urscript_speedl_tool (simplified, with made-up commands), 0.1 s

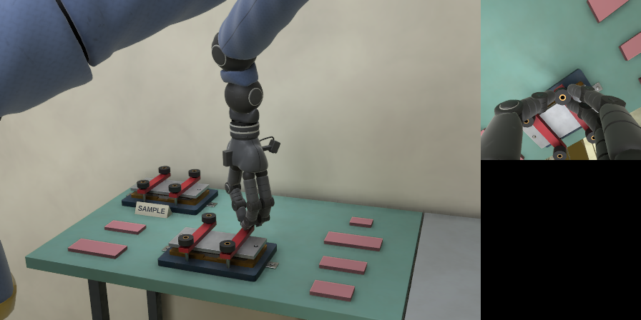R 2 500 1149, 0 100 0, 50 0 -86, 20, tips 0 -21 176, 15 21 177, -15 21 178. Base. Camera 1376, -1 31 95, 100 2 0

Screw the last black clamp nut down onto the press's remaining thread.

speedl(in_tool([0.006, 0.004, 0.002, -0.01, -0.01, 1.90]), a=5)
rq_move(247)
set_thumb([0.000, 0.000, 0.000])
set_index([0.000, 0.000, 0.000])
set_middle([0.000, 0.000, 0.000])
set_base([0.000, 0.000, 0.00])
